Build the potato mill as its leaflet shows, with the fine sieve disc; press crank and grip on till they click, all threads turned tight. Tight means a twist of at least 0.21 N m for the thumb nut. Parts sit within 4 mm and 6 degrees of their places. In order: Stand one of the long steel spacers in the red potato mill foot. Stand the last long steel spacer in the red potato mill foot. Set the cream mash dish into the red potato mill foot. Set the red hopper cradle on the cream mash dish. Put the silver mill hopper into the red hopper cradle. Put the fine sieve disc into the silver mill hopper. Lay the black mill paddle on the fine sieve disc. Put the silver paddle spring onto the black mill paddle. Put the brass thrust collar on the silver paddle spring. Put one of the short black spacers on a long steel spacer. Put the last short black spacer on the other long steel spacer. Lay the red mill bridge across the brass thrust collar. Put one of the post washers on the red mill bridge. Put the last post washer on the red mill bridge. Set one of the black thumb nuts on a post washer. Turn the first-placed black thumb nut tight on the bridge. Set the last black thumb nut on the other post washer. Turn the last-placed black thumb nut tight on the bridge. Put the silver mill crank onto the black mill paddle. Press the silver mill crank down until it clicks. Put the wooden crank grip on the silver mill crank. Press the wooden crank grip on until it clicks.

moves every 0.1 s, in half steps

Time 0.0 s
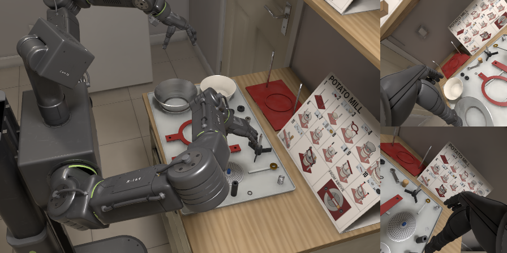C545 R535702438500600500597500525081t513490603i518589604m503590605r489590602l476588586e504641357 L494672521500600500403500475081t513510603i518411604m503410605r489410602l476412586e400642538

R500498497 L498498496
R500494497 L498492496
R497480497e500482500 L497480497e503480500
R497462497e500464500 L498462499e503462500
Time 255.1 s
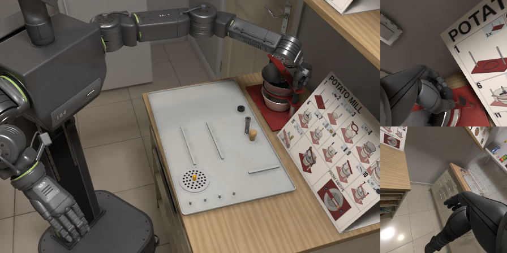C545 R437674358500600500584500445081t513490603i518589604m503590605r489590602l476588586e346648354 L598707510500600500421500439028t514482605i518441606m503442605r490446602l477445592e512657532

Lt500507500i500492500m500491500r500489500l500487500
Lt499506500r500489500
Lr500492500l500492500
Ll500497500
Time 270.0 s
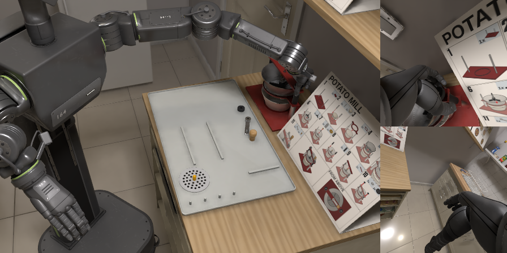C545 R437674359500600500584500445081t513490603i518589604m503590605r489590602l476588586e346648354 L600708504500600500430500428042t513488605i518433605m503432605r488430602l477431592e514652519

L519498536
L499498562
L480498563
L468498547
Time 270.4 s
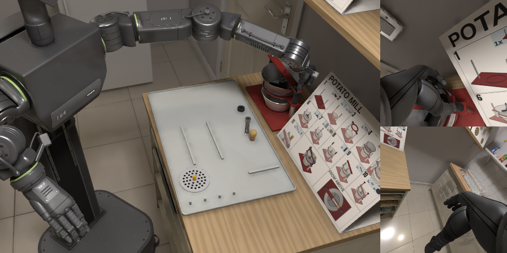C545 R437674358500600500583500445081t513490603i518589604m503590605r489590602l476588586e345648354 L601708511500600500430500429042t514488605i518434605m503434605r490433602l477431592e514652523

L464498532
L474500520t495497500
Lt496496499
L495500503t499499500
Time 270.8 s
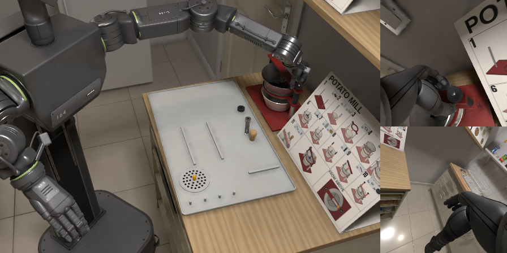C545 R437674358500600500584500445081t513490603i518589604m503590605r489590602l476588586e345648354 L597708516501600500430500428042t512488605i518434605m503434605r490433602l477431592e512651532

hold
hold
L481490478
L471484457
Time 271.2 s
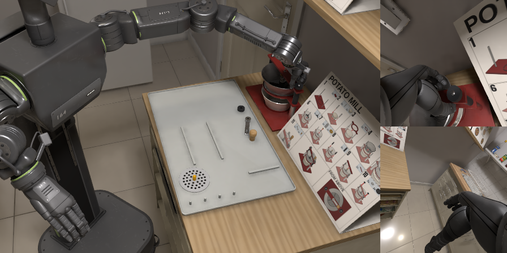C545 R437674358500600500584500445081t513490603i518589604m503590605r489590602l476588586e346648354 L596708515500600500430500428042t512488605i518434605m503434605r490433602l477431592e512651532

L489484449e508488471
L518492451
L539496449i500502500
L541500451i500504500
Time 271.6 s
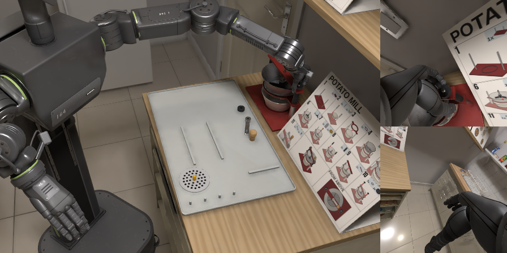C545 R437674359500600500584500445081t513490603i518589604m503590605r489590602l476588586e346648354 L598706507500600500431500428045t512488605i518433605m502429606r490433602l477431592e514650524

L532500488
L521502535r501501500
L503502565500500500500
L484498564
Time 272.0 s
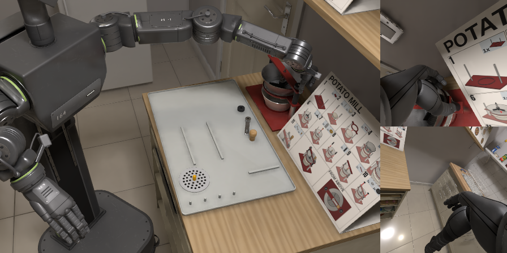C545 R437674358500600500583500445081t513490603i518589604m503590605r489590602l476588586e345648354 L602706508500600500430500428042t512488605i518434605m503434605r490433602l477431592e515652519

L468498549
L461498529
L457498498e488482542
L459500468t497496499
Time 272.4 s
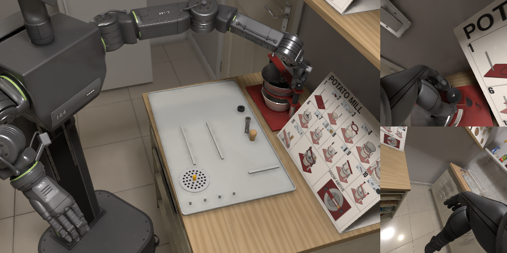C545 R437674358500600500583500445081t513490603i518589604m503590605r489590602l476588586e345648354 L597706514500600500430500428043t513489605i518434605m503434605r490433602l477431592e512650531

L486500453t500499500
L518498451
L539498449
L541498449
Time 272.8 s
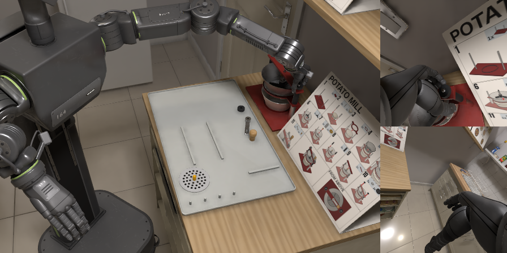C545 R437674359500600500584500445081t513490603i518589604m503590605r489590602l476588586e346648354 L598706507500600500431500428045t513488605i517432606m502430606r490433602l477431592e514650524

L532498488
L521500535
L503502563
L484500564
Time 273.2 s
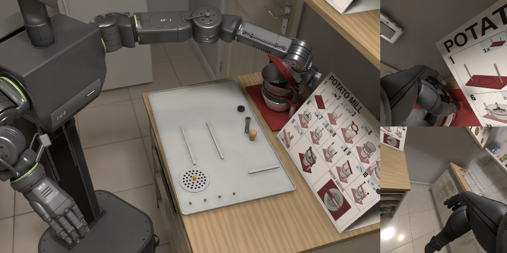C545 R437674358500600500583500445081t513490603i518589604m503590605r489590602l476588586e345648354 L602706508499600500430500428042t513488605i517434605m503434605r490433602l477431592e515653519

L468498549
L460498531
L457498498t496496499e488482542
L459500468
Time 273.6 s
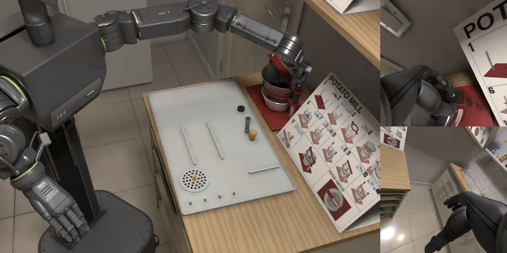C545 R437674358500600500583500445081t513490603i518589604m503590605r489590602l476588586e345648354 L597706514500600500430500428043t513489605i517434605m503434605r490433602l477431592e512650531

L487498451t499499500
L520498451
L539498449
L541500451
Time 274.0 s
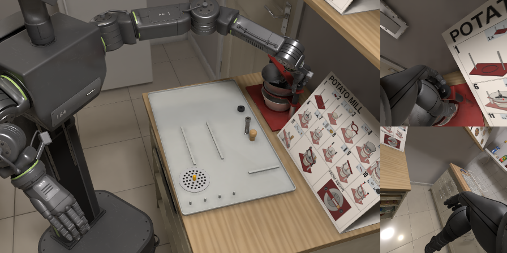C545 R437674359500600500584500445081t513490603i518589604m503590605r489590602l476588586e346648354 L598706507500600500431500428044t512488605i517433606m502430606r490433602l477431592e514650524

L532500488
L521500535
L501500563r500502500
L484498564
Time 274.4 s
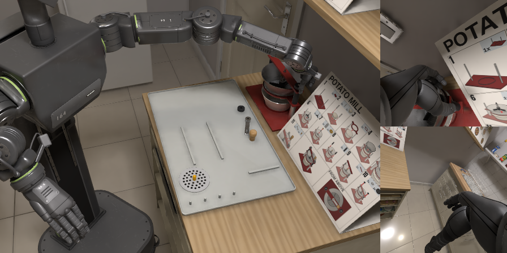C545 R437674358500600500583500445081t513490603i518589604m503590605r489590602l476588586e345648354 L602707508499600500430500428042t512488605i517434605m503434605r490433602l477431592e515653519

L468498549
L461498529
L457498498e488480542
L459500468t498496499e493486519
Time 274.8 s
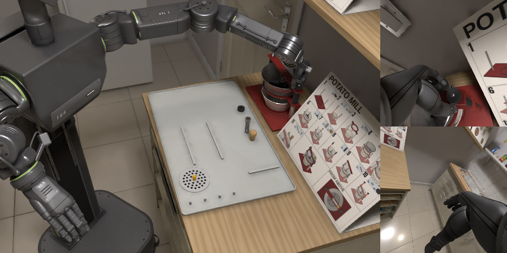C545 R437674358500600500584500445081t513490603i518589604m503590605r489590602l476588586e345648354 L597706514500600500430500428043t513489605i517434605m503434605r489433602l477431592e512650531

L486498453e509494474
L518498449
L539498449
L541500451t500501501
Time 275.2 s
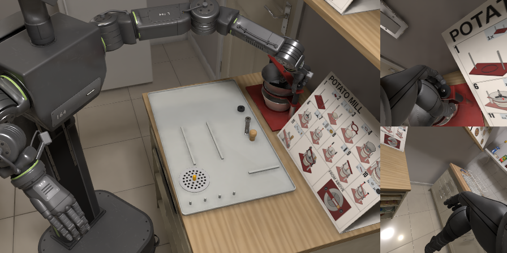C545 R437674359500600500584500445081t513490603i518589604m503590605r489590602l476588586e346648354 L598707507500600500431500428044t512487604i517432606m502430606r489433602l477431592e514650524

L532498490
L521498535
L502500561r501503500
L485498562
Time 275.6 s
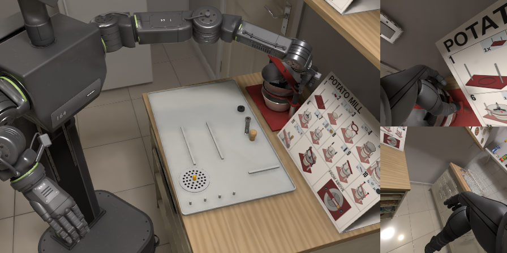C545 R437674358500600500583500445081t513490603i518589604m503590605r489590602l476588586e345648354 L602707508499600500430500428042t512488605i517434605m503434605r489433602l477431592e515652519

L470498548
L460500531
L457500498t497496499r500499500
L459500468t497495499e493484519
